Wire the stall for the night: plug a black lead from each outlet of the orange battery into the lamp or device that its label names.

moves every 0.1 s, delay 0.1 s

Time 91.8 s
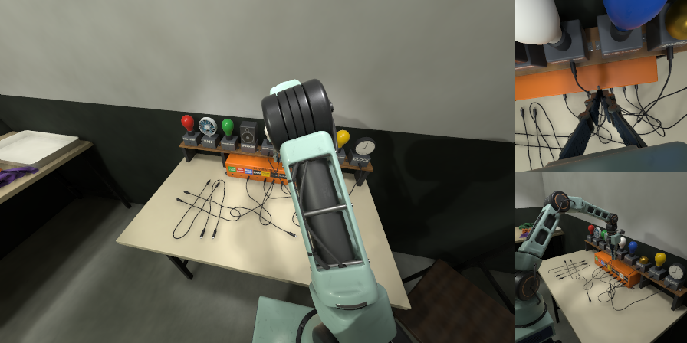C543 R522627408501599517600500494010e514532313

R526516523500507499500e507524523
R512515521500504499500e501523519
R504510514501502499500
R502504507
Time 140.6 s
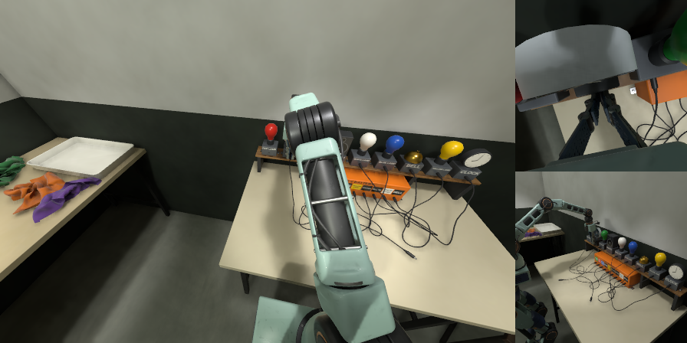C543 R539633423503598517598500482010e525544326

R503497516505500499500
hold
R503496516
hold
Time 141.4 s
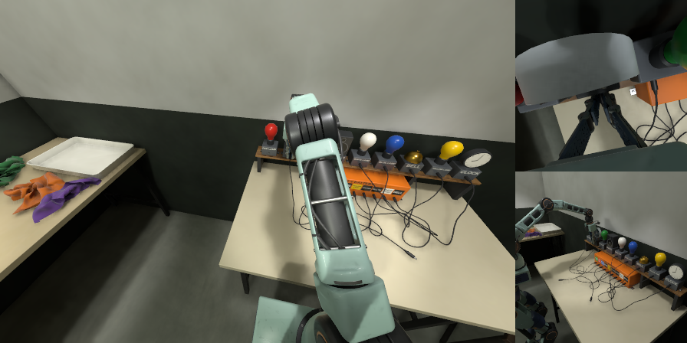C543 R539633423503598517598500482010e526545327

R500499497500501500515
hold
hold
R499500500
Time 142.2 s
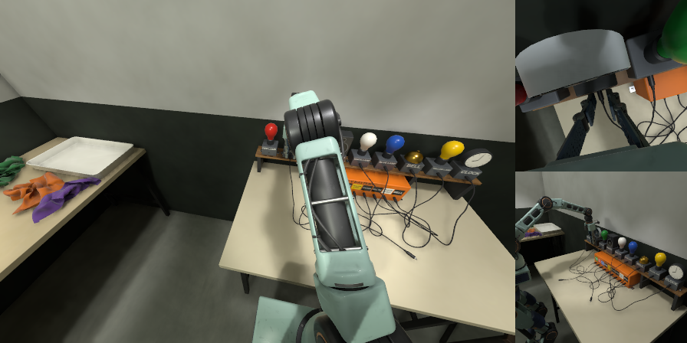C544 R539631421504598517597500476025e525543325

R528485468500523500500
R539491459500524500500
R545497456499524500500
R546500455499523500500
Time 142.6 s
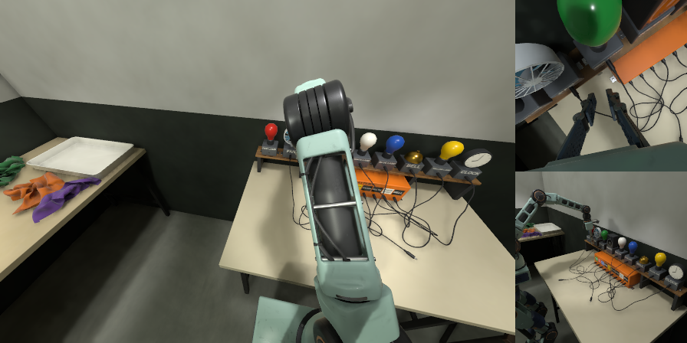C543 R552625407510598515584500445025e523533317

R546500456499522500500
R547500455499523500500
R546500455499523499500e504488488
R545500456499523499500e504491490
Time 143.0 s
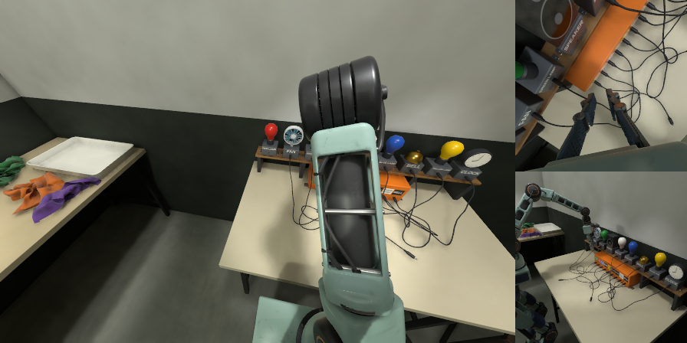C543 R571625390513598512563501422025e526524308

R545500456499522500500e508492492
R547500455499522500500e510494494
R546500455499523500500
R545500456499523499500
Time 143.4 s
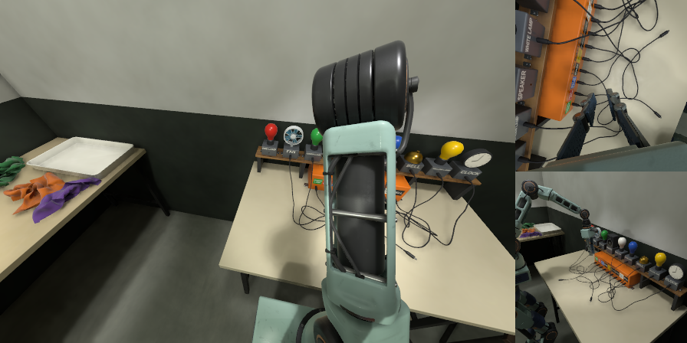C543 R592626370516599506533501406025e530520304

R546500456499523499500
R545500456500522500500
R545501455500522500500
R545504456499523499500
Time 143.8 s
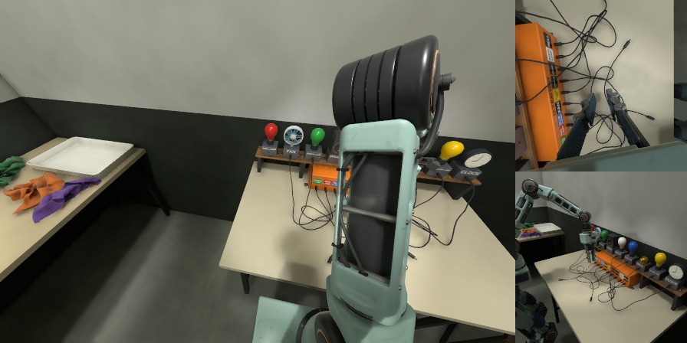C544 R612626351517599500498500400025e537519303

R545509457499524499500
R543519459500525500500
R539530462500524500500e528523522
R533540469499523499500e528529525
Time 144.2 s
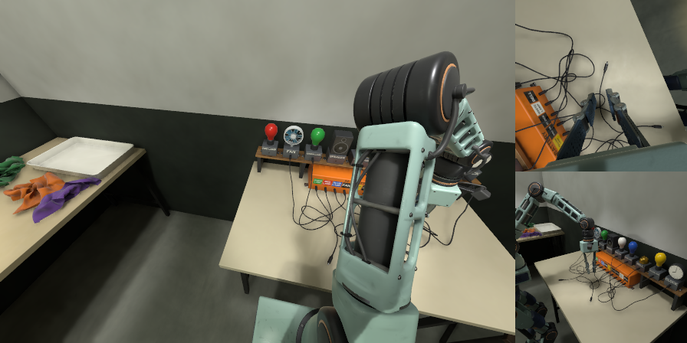C543 R634632330515599493458500409025e547523308

R527546474499523499500e529531523
R519543480500522499500
R513536486500520499500
R507526494500515499500
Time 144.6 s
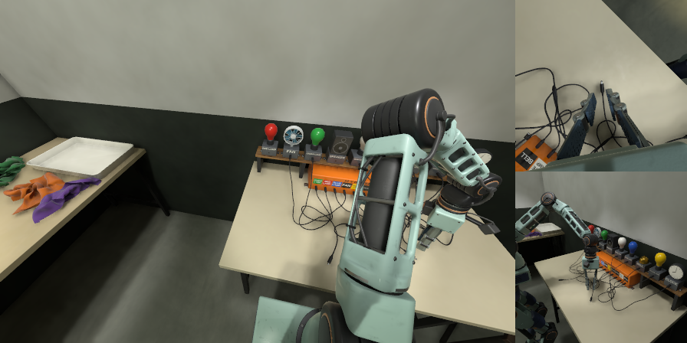C543 R645651320512599487430499429025e560537318

R502516498500510499500
R500506500500505499500
hold
R500500501
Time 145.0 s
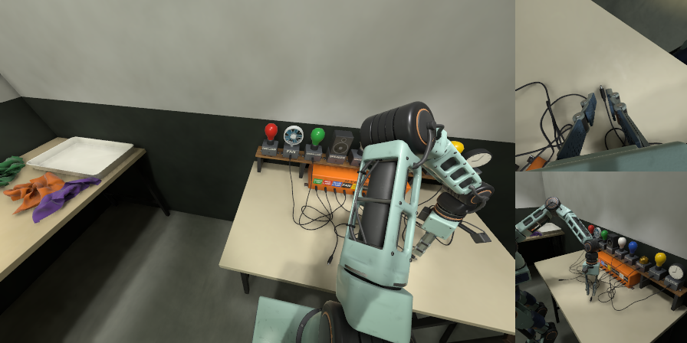C543 R646657319511598486421500439025e564543322

hold
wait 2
R499504500
R497510501
R496517502501501500500
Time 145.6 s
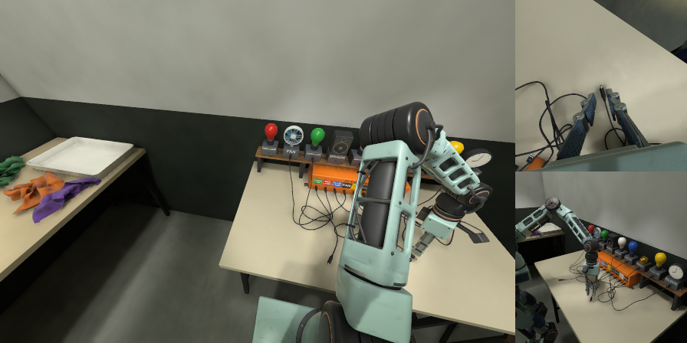C543 R646658319511598486421500439025e564543322

R496520502
R497520501
R499517500
R499512500
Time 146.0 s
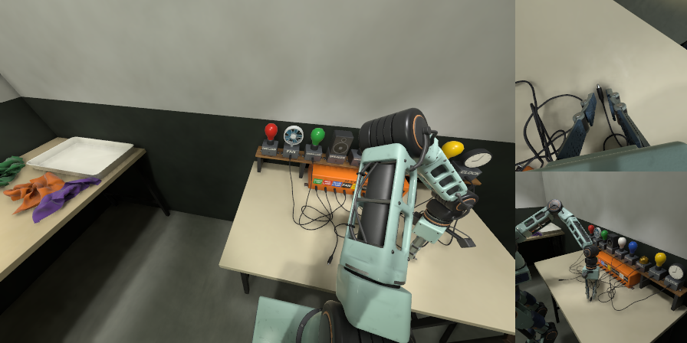C543 R644667320511599486420500439025e565547323

R500506500500500500474
R500504500
hold
R500504501
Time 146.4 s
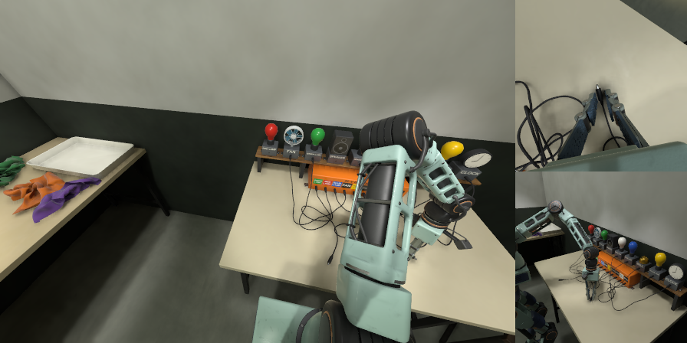C543 R645668320510599487420500440014e567548324

hold
hold
hold
hold
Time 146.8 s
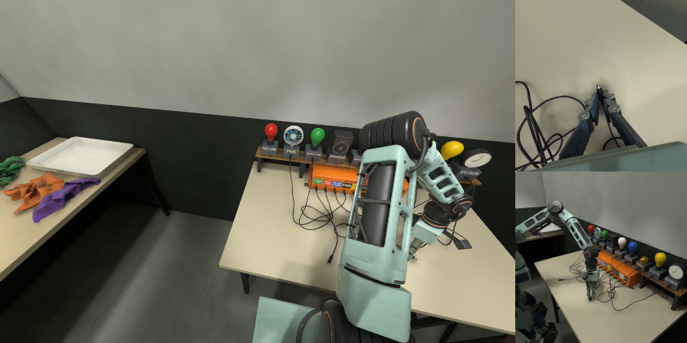C543 R645668320511599486420500440010e567548324

R500494501500495500500
R498485503500490500500
R488472511500481500500
R477465521500473501500
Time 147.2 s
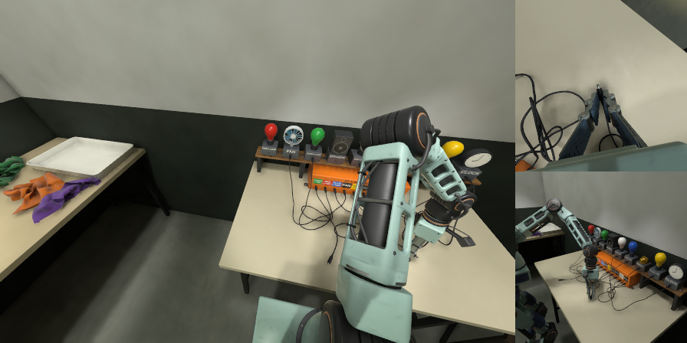C543 R643664320512599488427500431010e565545323

R466467531500468501500
R460473536499467500500e464473486
R458476539499467500500e465477485
R457477540500466501500e471478482
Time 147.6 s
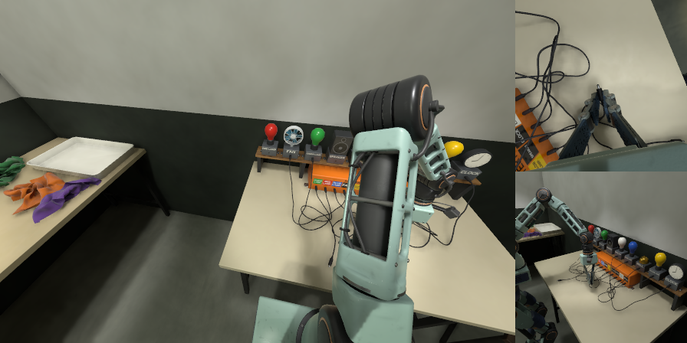C543 R628650334517598495468500405010e551531316

R457477539500467501500e476480481
R457477540500467501500
R457477540500467501500
R458478540500467501500
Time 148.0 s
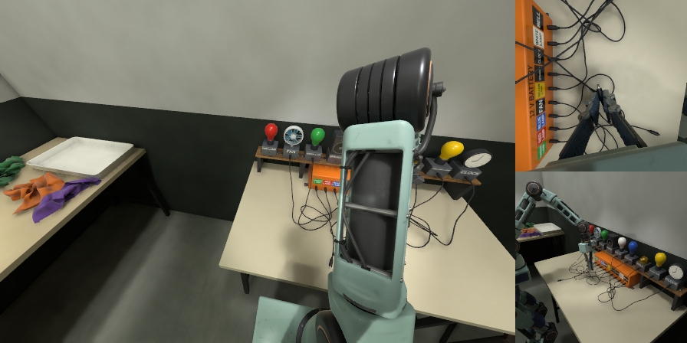C543 R609640352517598503519500402010e540522307

R461478544500466500500
R466480548500465500500
R475485554500464501500
R486489558500465501500
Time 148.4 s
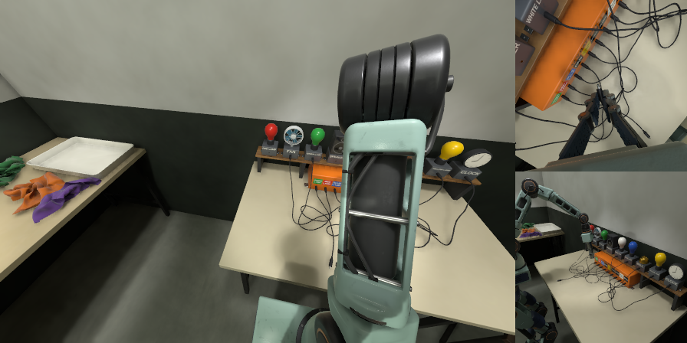C543 R593632369514598510561499421010e536519302

R495496561501466501500
R501502559501469501500
R505508549501475501500
R506513538502481500500
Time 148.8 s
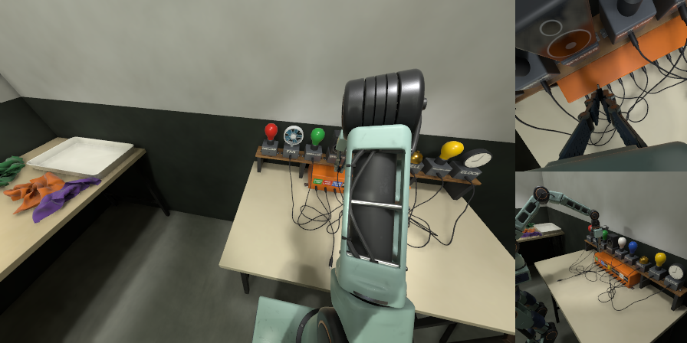C544 R589629397506599514594499466010e544528313

R505512526502487500500
R503509515501493500500
R502505507501497500500
hold
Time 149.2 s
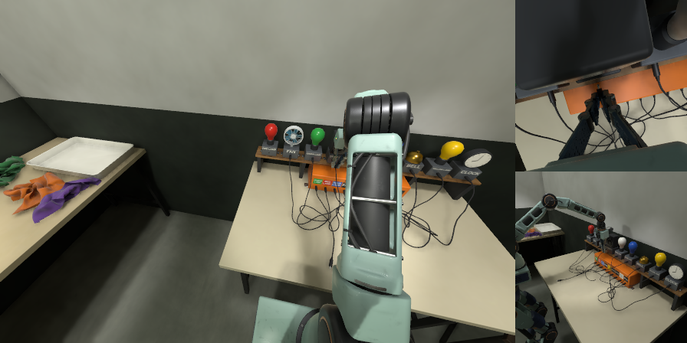C544 R591634406503599516598500482010e550537321

hold
hold
hold
R502500501
R505499503
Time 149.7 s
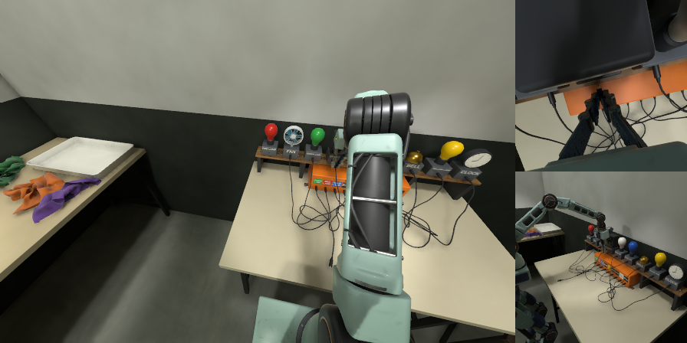C543 R591634407503599517599500483010e551538321

R506499503
R505499503
R504498505e499505504
R502499506501500500500
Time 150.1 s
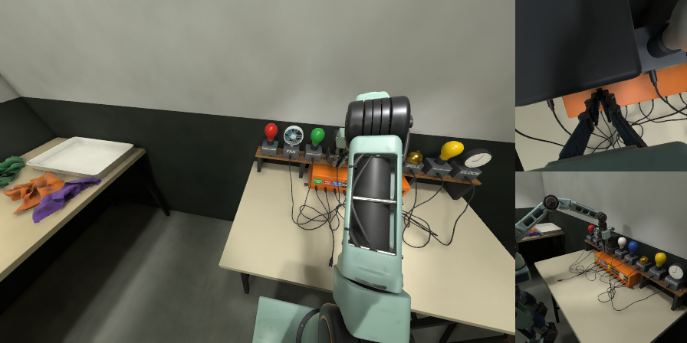C543 R593633409503599517598500483010e552539322

R501500507
R502499507502500499500
R502499509
R502499510503501499500
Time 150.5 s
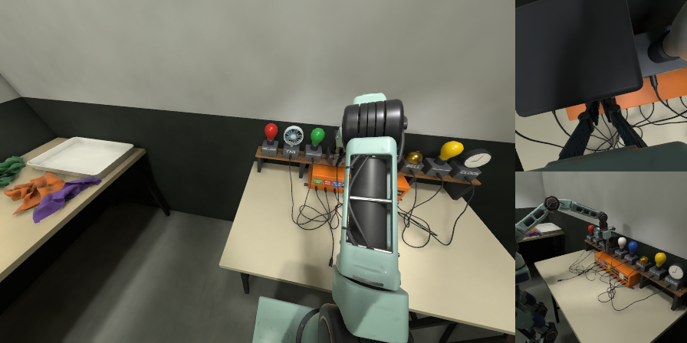C543 R593634411503598517599500483010e552541324

R503498511
R503498512
R504498514503500499500
R504497517505500499500
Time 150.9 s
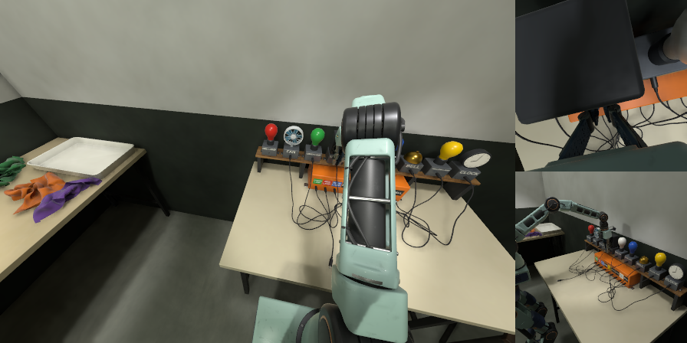C543 R594634412503598517598500482010e553543326

hold
hold
hold
R502499507502500499500
R500500500500500499500
